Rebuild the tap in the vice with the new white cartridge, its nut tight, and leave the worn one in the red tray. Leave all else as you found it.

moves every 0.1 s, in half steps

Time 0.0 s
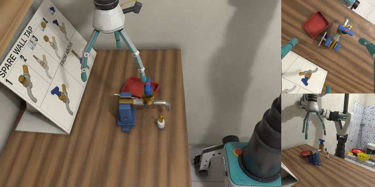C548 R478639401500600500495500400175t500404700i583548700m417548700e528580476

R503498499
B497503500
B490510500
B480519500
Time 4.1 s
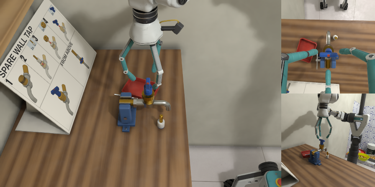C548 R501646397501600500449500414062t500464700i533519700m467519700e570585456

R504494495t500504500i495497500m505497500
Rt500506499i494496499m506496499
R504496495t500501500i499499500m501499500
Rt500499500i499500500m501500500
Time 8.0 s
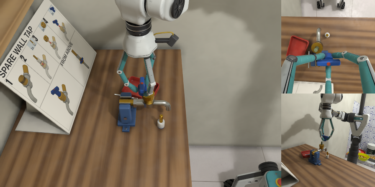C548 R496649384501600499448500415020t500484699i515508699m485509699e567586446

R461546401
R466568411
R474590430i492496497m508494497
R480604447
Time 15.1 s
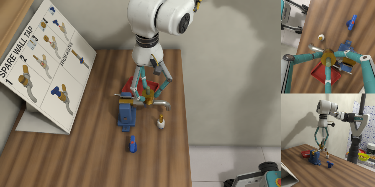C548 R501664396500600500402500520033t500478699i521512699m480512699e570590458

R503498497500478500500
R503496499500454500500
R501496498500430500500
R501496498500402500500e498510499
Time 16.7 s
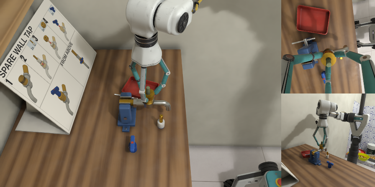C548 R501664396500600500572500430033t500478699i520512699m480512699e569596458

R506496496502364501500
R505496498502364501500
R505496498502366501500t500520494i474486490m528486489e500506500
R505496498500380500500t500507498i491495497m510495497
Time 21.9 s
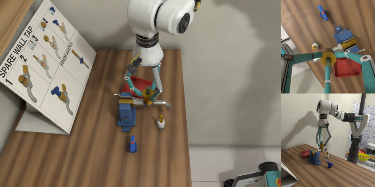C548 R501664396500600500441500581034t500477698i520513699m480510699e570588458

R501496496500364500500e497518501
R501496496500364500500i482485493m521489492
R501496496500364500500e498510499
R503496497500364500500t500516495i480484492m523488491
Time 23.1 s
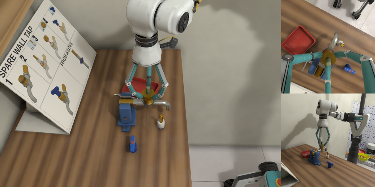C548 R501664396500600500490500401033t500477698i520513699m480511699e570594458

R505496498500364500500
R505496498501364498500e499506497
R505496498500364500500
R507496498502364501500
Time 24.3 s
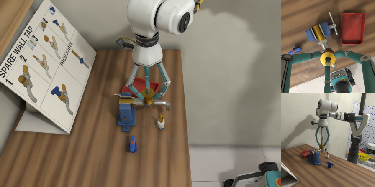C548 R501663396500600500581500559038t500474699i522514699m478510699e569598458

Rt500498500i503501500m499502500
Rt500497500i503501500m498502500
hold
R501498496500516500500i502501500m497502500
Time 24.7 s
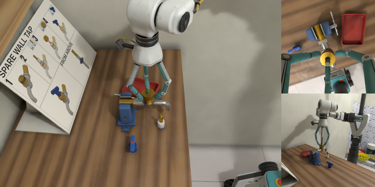C548 R501664396500600500580500560043t500471699i525514699m477512699e569598458

R501496496500542500500m498502500
R503496497500574500500m498502500e499494497
R503496499502604501500t500499501
R503498499502624501500
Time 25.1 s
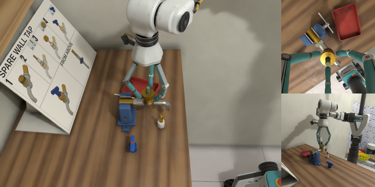C548 R501663396500600500597500525047t500470699i526515699m474515700e569597458

R503500497500632500500e499494497
R501500496500634500500
R501496498500634500500
R503496499500636500500e499494497
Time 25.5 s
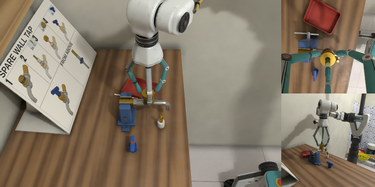C548 R501664396500600500584500446047t500470700i526515699m474515700e569596458

R503496499500636500500
R503496499500636500500e502490501
R503498497500636500500
R501498496500636500500
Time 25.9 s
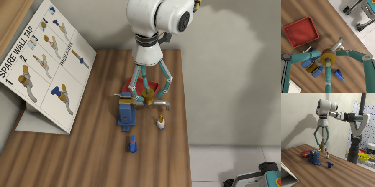C548 R501663396500600500516500401047t500470700i526515699m474515700e570594458

R501498496500636500500e501492498
R503498499500636500500
R503496499500636500500
R503496499500634500500e501488498
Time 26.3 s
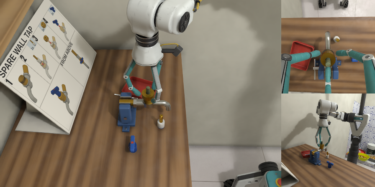C548 R501664396500600500446500416047t500470700i526515699m474515700e570593458

R501498498500634500500
R503498497500636500500
R503498497500636500500e501492498
R503496499500636500500
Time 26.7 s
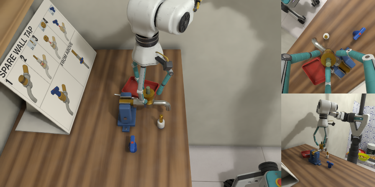C548 R501664396500600500401500484047t500470700i526515699m474515700e570591458

R503496499500636500500
R503498497500636500500e503488499
R501498496500634500500
R501498496500634500500t500506500i496497500m505498500
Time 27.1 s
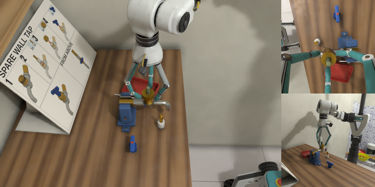C548 R501664396500600500429500570047t500470700i526515699m474515700e570588458

R501496498500636500500e501488496
R503498499500626500500t500506500i496498500m504498500
R503496499502606501500t500506500i496498500m504497500
R503498497502576501500t500501500i495498500m504497500
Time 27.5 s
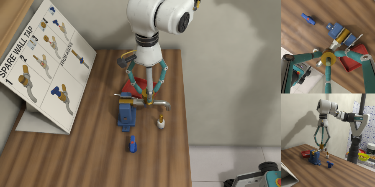C548 R501663396500600500498500600037t500476700i523513700m479513700e571586457

Ri499500500m504497500
R502498501500516500500t500509497i490495497m509495497
R503498499t500518494i481491493m518490493
Ri480490493m518489493
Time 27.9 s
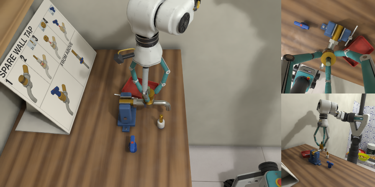C548 R501663396500600500516500599035t500476700i523511700m480512700e571586457

hold
R503496499499486502500i480491494e500498500
R503496499499460502500
R503496499500426500500
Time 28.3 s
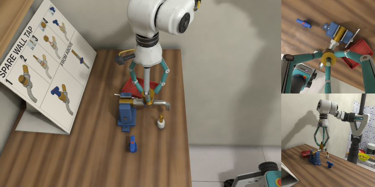C548 R501664396500600500502500600034t500478699i521512699m480511699e571585457

R503496499500396500500t500517495i480489493m520490493
R503496499500376500500t500515496i482489494m519491494e496516500
R503496499500368500500
R503496499500364500500m519490493
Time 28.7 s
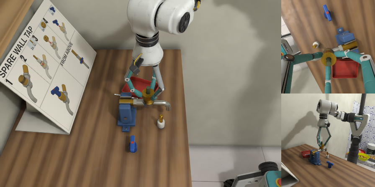C548 R501664396500600500441500581034t500478699i522512699m480511699e570588458

R501496498500364500500e496514499
R501496498500364500500
R501496496500364500500
R501496496500364500500m519491493e499516502
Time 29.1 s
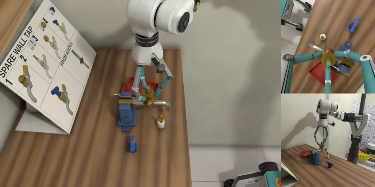C548 R501663396500600500400500500034t500478699i521512699m479511699e570590458

R503496497500364500500t500516496i481488493m521490493
R503496497500364500500t500518495i478486492m524489492e498510499
R501496496500364500500t500515496i482488494m520491493
R501496496500364500500t500517495i480487492m523489491
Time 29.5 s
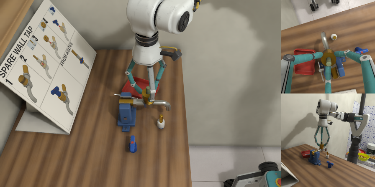C548 R501663397500600500433500426033t500478699i521512699m480512699e570592458

R504496495500364500500t500519494i477486491m525487490e498512499
R504496495500364500500t500521493i474484489m528486489
R504496495500364500500i474484490
R504496495500364500500e497508497
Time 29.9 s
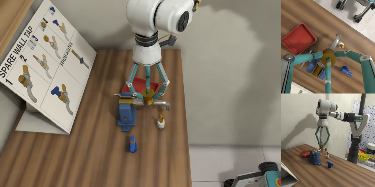C548 R501663397500600500500500400033t500478699i521512699m480511699e570595458

R504496495500364500500m528487489
R506496496502364501500
R506496496502364501500e498512499
R506496496502364501500
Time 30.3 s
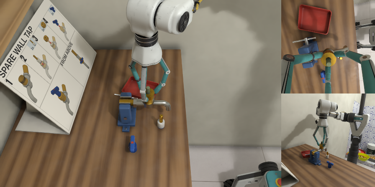C548 R501663396500600500581500441033t500478699i521511699m480511699e569596458

R506496496500364500500e498508499
R505496498500364500500
R505496498500364500500e500504500
R507496498502374501500t500511497i487492496m514493496
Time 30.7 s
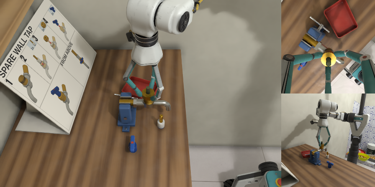C548 R501663396500600500598500520033t500478699i521511699m480512699e569597458

R505496498502392501500t500499500i499500500m500499500
R504496500500424500500i501500500m499500500
R504496500500460500500t500499500i501501500m499501500
Rt500499500i501501500m499502500
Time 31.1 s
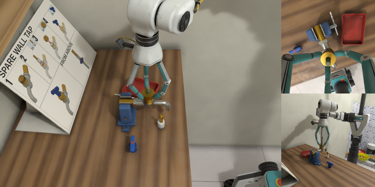C548 R501663396500600500581500559038t500475699i523512700m478512699e569598458

Rt500498500i502501500m498502500
R503498499t500495500i504502500m496503500
Rt500495500i503502500
Rt500497500
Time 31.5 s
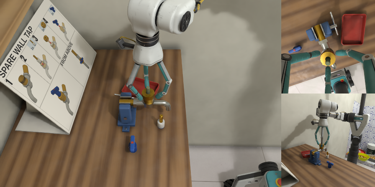C548 R501663396500600500580500560047t500470700i526514700m474515700e569598459

Ri500501500
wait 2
R501498498500522500500
R501498498500548500500e499496497
R503498499500584500500
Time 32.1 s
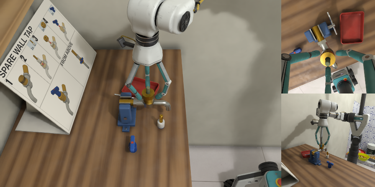C548 R501663396500600500584500554048t500469700i526515700m474515700e569598459

R503498499500610500500
R503498499500626500500e499494497
R501498498500632500500
R501496496500632500500
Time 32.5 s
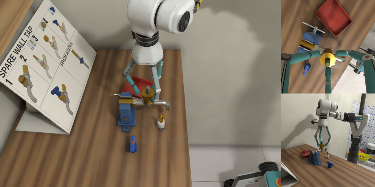C548 R501663397500600500598500479048t500469700i526515700m474515700e569597459

R503498497500632500500e499494497
R503498497500632500500
R503498497500634500500
R503496499500634500500e501492498
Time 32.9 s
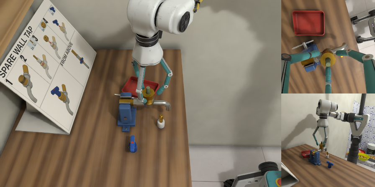C548 R501663396500600500560500420048t500469700i526515700m474515700e569596458

R503498499500634500500
R501496498500634500500
R501498496500632500500e501494498
R501498498498632499500
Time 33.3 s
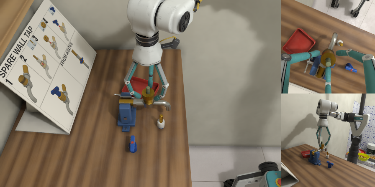C548 R501663396500600500482500402048t500469700i526515700m474515700e570594458

R503498499500632500500e504486501
R503496499500634500500
R503496497500634500500
R503498497500634500500e501492498
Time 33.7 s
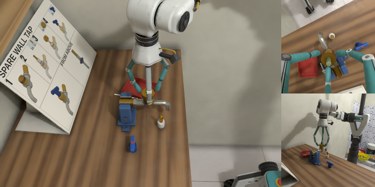C548 R501663397500600500416500446048t500469700i526515700m474515700e570592458

R503498497500632500500
R503496499500632500500
R503498499500632500500e501490498
R501498498500634500500
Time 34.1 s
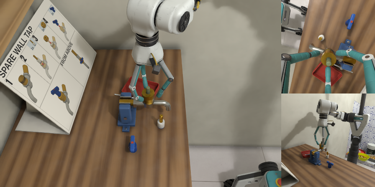C548 R501663396500600500403500525048t500469700i526515700m474515700e570590458

R501498498499634502500t500503500i497499500m503499500
R503496497499634502500t500505500i495497500m504498500e501488498
R503496497500630500500t500505500m504497500
R503496497500610500500t500505500i495497500m504497500
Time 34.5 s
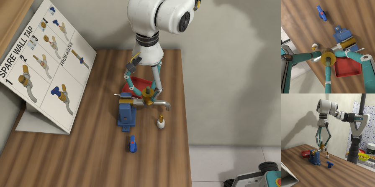C548 R501663396500600500461500592039t500474700i523513700m477513699e571587458

R501498496500584500500t500505500i499500500m504497500
R503498499500550500500t500501500m505498500
Rt500507498i489495497m509495497
Rt500513496i480490494m516490494
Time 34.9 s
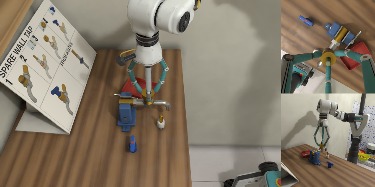C548 R501663396500600500499500600036t500476700i523512700m480512700e571587458

Rt500515495i478489492m517489493
Ri479490493
R503496499502496501500e498498495
R503496499502478501500e498498495
